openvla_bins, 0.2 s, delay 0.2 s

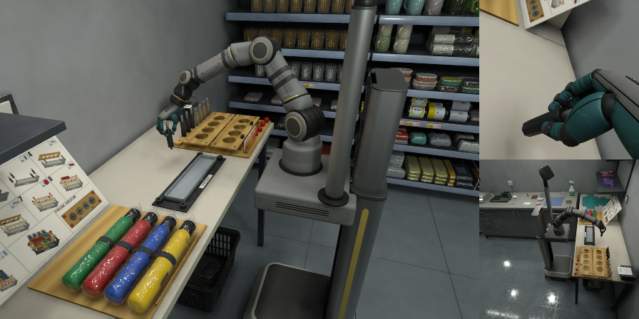R -272 -102 1238, 2 86 51, -90 24 -37, 14, tips 13 26 104, 18 52 104, 2 54 106. Base. Camera 1524, -2 -86 -51

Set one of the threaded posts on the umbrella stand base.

128 147 99 129 92 107 1 128 128 128 128 128 128 128 128 128 128 128 128
